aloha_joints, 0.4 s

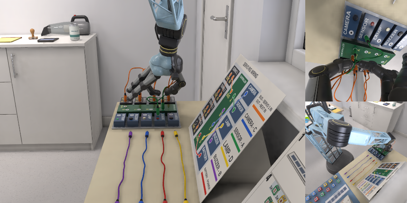R joints 29 82 61 95 110 -45 59, 740 218 87, -1 32 -95, -99 9 4, 13, tips 0 -21 158, 30 126 155, 0 16 160, -30 117 164. Torso joints 579. Base. Camera 340 -862 463, 30 89 -33, 95 -33 -2
[0.508, 1.431, 1.070, 1.651, 1.917, -0.789, 1.035, 0.09, 0.000, -0.021, 0.158, 0.030, 0.126, 0.155, 0.000, 0.016, 0.160, -0.030, 0.117, 0.164, 0.579, 0.000, 0.000, 0.000]

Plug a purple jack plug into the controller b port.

[0.552, 1.250, 1.032, 1.854, 1.875, -0.762, 1.352, 0.09, 0.000, -0.019, 0.158, 0.030, 0.125, 0.156, 0.000, 0.017, 0.160, -0.030, 0.125, 0.157, 0.579, 0.000, 0.000, 0.001]
